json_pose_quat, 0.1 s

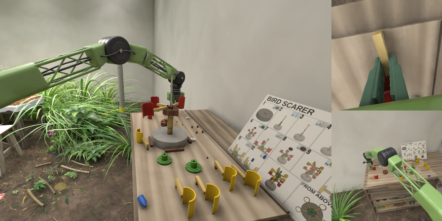R 1137 158 26, 0 0 -100, 95 -30 0, 11. Base. Camera 433 -738 413, 54 78 -32, 83 -56 3
{"arm": {"position": [1.137, 0.158, 0.026], "rotation": [0.002, 0.808, 0.590, 0.001], "gripper": 0.011}, "base": [0.000, 0.000, 0.000]}

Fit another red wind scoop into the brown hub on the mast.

{"arm": {"position": [1.136, 0.156, 0.042], "rotation": [0.002, 0.806, 0.591, 0.001], "gripper": 0.000}}
